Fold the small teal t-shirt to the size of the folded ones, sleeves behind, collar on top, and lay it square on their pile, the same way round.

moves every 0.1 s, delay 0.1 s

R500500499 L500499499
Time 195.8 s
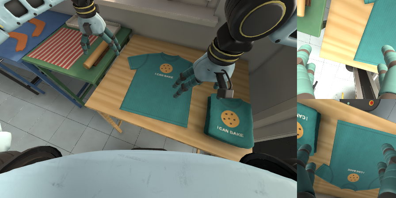C563 R534578297500600500400500502112t519434631i519566631m481566631r481434631e607535278 L448584352500600500600500497111t519566631i519434631m481434631r481566631e399539293

B501501497
B503503489
L500500499 B505506478
B507509467
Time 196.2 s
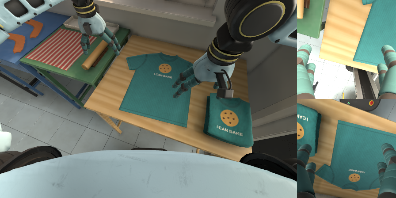C563 R534578297500600500400500502112t519434631i519566631m481566631r481434631e607535279 L448584352500600500600500497111t519566631i519434631m481434631r481566631e398539293

B510511457
B513514447
B514516439
B516517433
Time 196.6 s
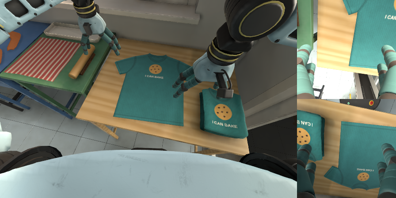C563 R534578297500600500400500502112t519434631i519566631m481566631r481434631e607535280 L448584352500600500600500497111t519566631i519434631m481434631r481566631e398539291

B518518428
B518520424
B518520423
B519520422
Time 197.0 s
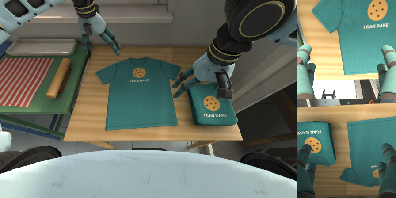C563 R534579297500600500400500502112t519434631i519566631m481566631r481434631e607535281 L448584352500600500600500497111t519566631i519434631m481434631r481566631e398539290

B519520423
B518519426
B517517431
B515516437
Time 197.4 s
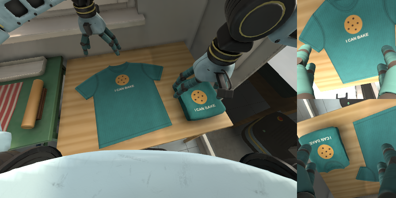C563 R534578297500600500400500502112t519434631i519566631m481566631r481434631e607535280 L448584352500600500600500497111t519566631i519434631m481434631r481566631e398539290

B513515445
B511512453
B509510463
B506507473
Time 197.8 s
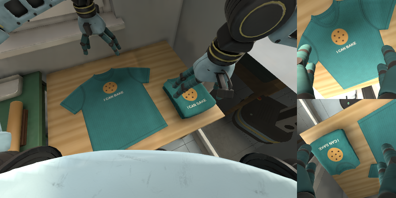C563 R534578297500600500400500502112t519434631i519566631m481566631r481434631e607535278 L448584352500600500600500497111t519566631i519434631m481434631r481566631e399539293

B503504484
hold
hold
hold
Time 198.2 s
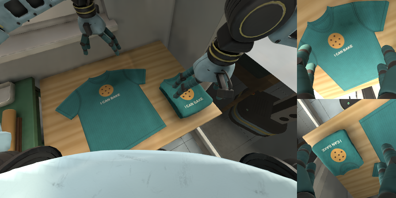C563 R534578297500600500400500502112t519434631i519566631m481566631r481434631e607535278 L448584352500600500600500497111t519566631i519434631m481434631r481566631e398539293

hold
R491504497500498500500t500502500i500498500m500498500r500502500 L500506502500498500500t500498500i500502500m500502500r500497500
R481508495500495500500t500512500i500488500m500488500r500512500 L499512503500496500500t500488500i500512500m500512500r500488500
R472512492500493500500 L499518505500494500500t500488500r500488500
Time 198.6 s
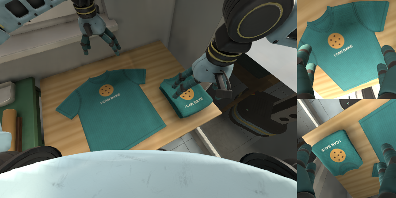C563 R533579297500600500400500501112t519435631i519565631m481565631r481435631e607535279 L448585352500600500600500499111t519565631i519435631m481435631r481565631e398540294

R466515491500491500500t500511500i500489500m500489500r500511500 L499521507500493500500t500489500i500511500m500511500r500489500
R463519490500490500500t500511499i500490499m500490499r500510499 L499525508500492500500t500489500i500511500m500511500r500489500
R461523489500488501500t500511500i500489500m500489500r500511500 L499528509501490500500t500489500i500511500m500511500r500489500
R460527488500487501500t500511500i500489500m500489500r500511500 L499531510501489500500t500489500i500511500m500511500r500489500
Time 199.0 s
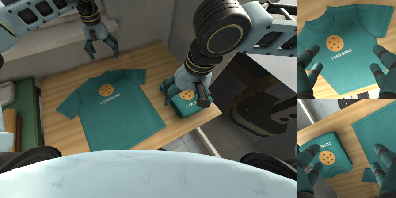C563 R522584294501600500400501491084t519451631i519551631m481551631r481449631e599535287 L447592355500600499600500507084t519549631i519449631m481449631r481551631e400542295

R460530488500486501500t500505500i500495500m500495500r500505500e462507525 L499533510501489500500t500500499i500501500m500501500r500499500
R462534488500486501500t500504500i500496500m500496500r500504500 L498534511501488500500t500491499i500515499m500515499r500485499
R465537489501485501500t500501500i500499500m500499500r500501500 L499535511501488500500t500497500i500504500m500504500r500496500
R470539489501485501500t500508499i500489499m500489499r500511499 L499536512500488500500
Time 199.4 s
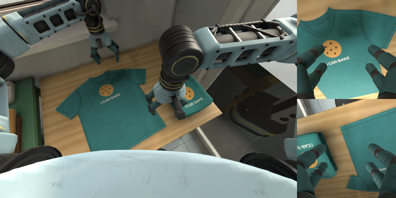C563 R509595291501600499403501476069t519459631i519543631m481543631r481457631e586537295 L447603358500600500598500520065t519541631i519459631m481459631r481540631e402546296

R475540489501486501500t500501500i500497500m500497500r500503500 L499536512501488500500
R480542490500488501500t500508499i500488499m500488499r500512499 L499536512501488500500i500499500m500499500
R483543490500490501500t500497500i500502500m500502500r500498500 L499535511501488500500
R486543491500491501500 L499533511501489500500
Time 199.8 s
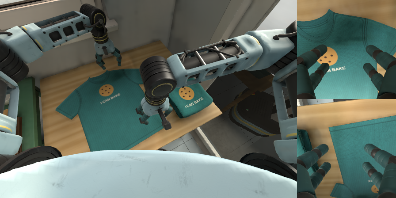C563 R500610287501600500408501460054t519465631i519535631m481535631r481465631e574545301 L446617363500600499594500535063t519540631i519460631m481460631r481540631e406553299

R489543492501492501500e483519505 L499531510501489500500
R492542494501493501500 L500529509501490500500
R494540495500494501500 L500526508501491500500
R496536496500495501500 L500523507501492500500
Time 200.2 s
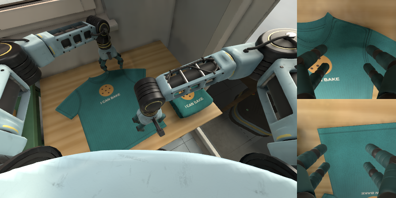C563 R497624285501600500412500452063t519460631i519539631m481539631r481461631e569551302 L446627367500600500589500546063t519540631i519460631m481460631r481540631e410557300

R498531497500496501500 L500519506501493501500
R499521498501497501500 L500512504
hold
hold
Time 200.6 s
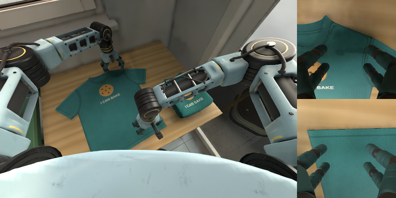C563 R496632285500600500414500449063t519460631i519539631m481539631r481461631e567555302 L446632369500600500586500551063t519540631i519460631m481460631r481540631e413560301

L500500498500500500500
R501500499500500500500
hold
R501502499 L501501499
R500505498 L501505499
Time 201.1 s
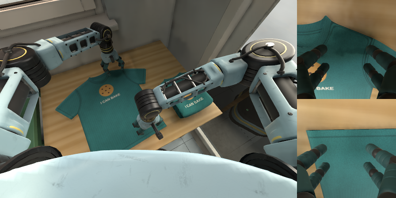C563 R496632285500600500414500449063t519460631i519539631m481539631r481461631e567556302 L446632369500600500586500551063t519540631i519460631m481460631r481540631e413560301

R500510498 L501509498
R501514497 L500513498
R501515497 L500514498
R501515498500500500500 L501514498
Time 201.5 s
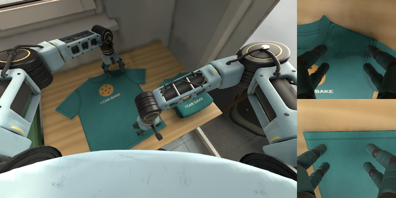C563 R496636284500600500414500449063t519460631i519539631m481539631r481461631e566558302 L446636369500600500586500551063t519540631i519460631m481460631r481540631e414562301

R501511498 L501511498
hold
hold
hold
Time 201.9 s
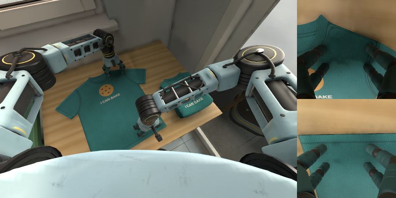C563 R496639284500600500414500449063t519460631i519539631m481539631r481461631e566560302 L446639368500600500586500551063t519540631i519460631m481460631r481540631e415563301

hold
hold
hold
L501498498
R501500498
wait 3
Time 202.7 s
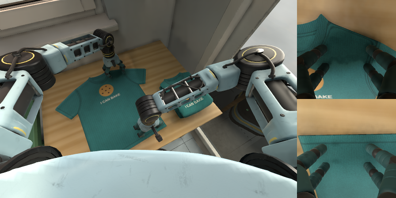C563 R496639284500600500414500449063t519460631i519539631m481539631r481461631e566560302 L446639368500600500586500551063t519540631i519460631m481460631r481540631e415563301

hold
L501500499
R500501499 L501501499
R500502499 L501502499
R500503499 L500503498
R501503499 L500503498
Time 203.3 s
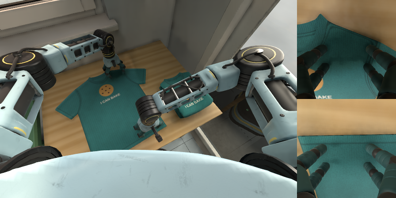C563 R496640284500600500414500449063t519460631i519539631m481539631r481461631e566560302 L446640368500600500586500551063t519540631i519460631m481460631r481540631e415564301

R501503499 L500503498
R501503500 L500503499
R500503500 L501503499
R500503499 L501504499
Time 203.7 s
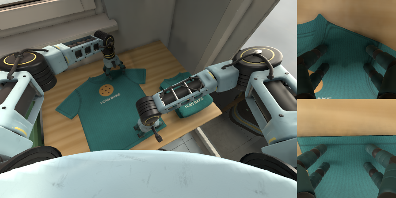C563 R496641284500600500414500449063t519460631i519539631m481539631r481461631e566561302 L446641368500600500586500551063t519540631i519460631m481460631r481540631e415564301

R500503499
L500503498
R501502499
R501501499
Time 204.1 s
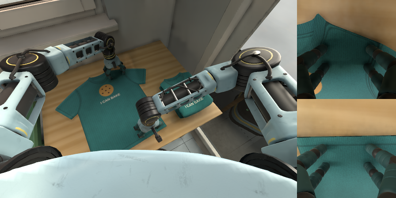C563 R496642284500600500414500449063t519460631i519539631m481539631r481461631e566561302 L446642368500600500586500551063t519540631i519460631m481460631r481540631e416565301

hold
L500501499
hold
Ri500501500m500501500r500499500 Li500499499m500499499r500500499
hold
R500502499 L500502499
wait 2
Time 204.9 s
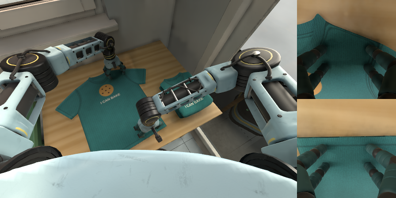C563 R496642284500600500414500449064t519460631i519540631m481540631r481460631e566562302 L446642369500600500586500551063t519540631i519460630m481460630r481540630e416565302

L500502499
Rr500499500 Li500500501m500500501r500500501
R501502499
L500503498
Rt500500501
hold
Rm500501500 L500503499r500501500
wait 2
Ri500501500
Rt500504500i500495500m500495500r500505500 Lt500495500i500505500m500505500r500495500
hold
Rt500505499m500495500r500505500
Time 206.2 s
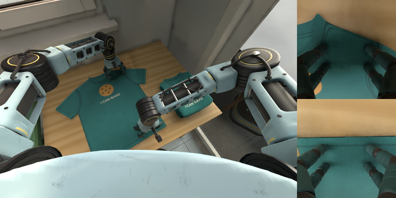C563 R496642284500600500414500449062t518461631i519539631m481539631r481461631e566562302 L446642369500600500586500551061t519539631i519461631m481461631r481539631e416565302

R500503500t500505500i500495500m500495500r500505500 L500502499t500495500i500505500m500505500r500495500
Rt500505500i500495500m500495500r500505500 Lt500495500i500505500m500505500r500495500
Rt500505500i500495500m500495500r500505500 Lt500495500i500505500m500505500r500495500
R501502500t500505500i500495500m500495500r500505500 L500503499t500495500i500505500m500505500r500495500
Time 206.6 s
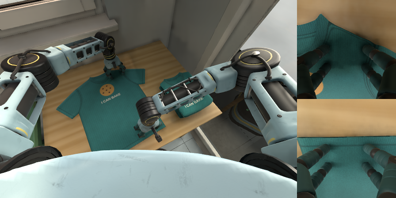C563 R496642284500600500414500449052t518466631i519535631m481535631r481466631e565562303 L446642369500600500586500551051t519533631i519465631m481465631r481535631e416565302

Rt500505500i500495500m500495500r500505500 Lt500495500i500505500m500505500r500495500
Rt500505500i500495500m500495500r500505500 Lt500495500i500505500m500505500r500495500
Rt500505500i500500501m500500501r500500501 L500502499t500495500i500505500m500501500r500495500
Rt500505500i500501500m500501500r500499500 Lt500495500i500505500m500499500r500495500
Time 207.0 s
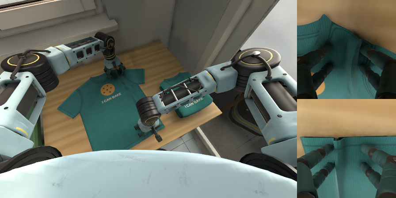C563 R496642284500600500414500449044t518471631i519531631m481531631r481470631e566562303 L446642369500600500586500551043t519528631i519469631m481468631r481530631e416565302

Rt500505500 Lt500495500i500505500r500495500
Rt500505500 Lt500495500i500499500r500495500
R500502499t500505500 Lt500495500i500499500r500495500
Rt500505500 L499503498t500495500r500495500
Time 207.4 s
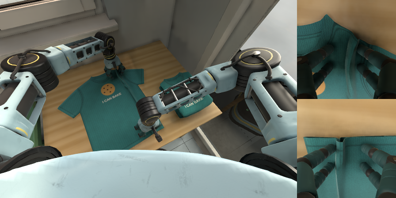C563 R496642284500600500414500449040t518476631i519532631m481532631r481469631e566562302 L446642369500600500586500551037t519524631i519471631m481467631r481526631e416565302

Rt500505500 Lt500495500r500495500
Rt500505500 Lt500495500r500495500
Rt500505500 Lt500495500r500496500
Rt500505500 L499502499t500495500r500496500
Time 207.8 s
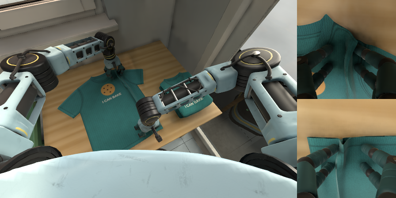C563 R496642284500600500414500449035t518481631i519532631m481532631r481469631e565562302 L446642369500600500586500551031t519518631i519470631m481467631r481521631e416565302

Rt500505500 Lt500495500r500496500
R500503499t500505500 Lt500495500r500496500
Rt500505500 L499503498t500495500r500496500
R500502499t500505500 Lt500495500r500496500
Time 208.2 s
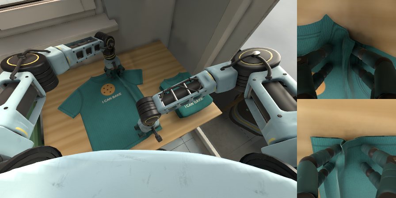C563 R496642284500600500414500449031t518485631i519532631m481532631r481469631e565562302 L446642369500600500586500551026t519513631i519470631m481467631r481517631e416565302

Rt500505500 Lt500495500r500496500
Rt500505500 Lt500495500r500499500
Rt500505500 L499502499t500496500r500502500
Rt500505500 Lt500496500r500503501
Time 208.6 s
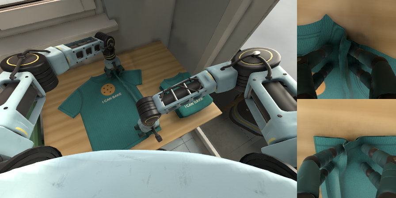C563 R496642284500600500414500449027t518490631i519532631m481532631r481469631e565561302 L446642369500600500586500551020t519507631i519470631m481467631r481514630e416565302

Rt500505500 L499503499t500496500
Rt500506500 Lt500496500
Rt500506497i500490499m500490499r500510499 Lt500496500
Rt501518489i500469490m500469490r500530490 Lt500490495i500520495m500521496r500483493
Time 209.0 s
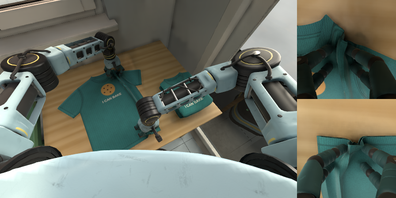C563 R496642284500600500414500449021t518495631i519532631m481532631r481470631e565561302 L446642369500600500586500551016t518503631i519470631m481467631r481515631e416565302

Rt501527480i500453477m500453477r500545477 L499502499t500479486i500539484m500540485r500466480
Rt500526480i500455473m500455473r500543473 L500502499t500472477i500549470m500550472r500457466
R500501499t500525482m500471481r500528481 L501501499500500499500t500474480i500543472m500538476r500468473
hold
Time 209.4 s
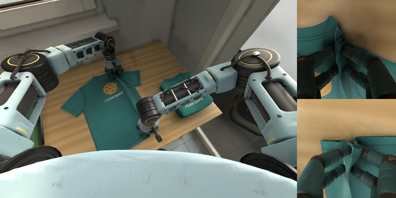C563 R496643284500600500414500449001t518502627i519519629m481509625r481492625e566562302 L446643368500600500586500551001t518497628i519480629m481484628r481500625e416565302

R500502499 L500502499
Rt501526481i500459473m500471480r500528480
Rm500470480r500529480
hold
R500503500i500458473m500470479
Rr500529479 L500503499
R500502499t500526480
hold
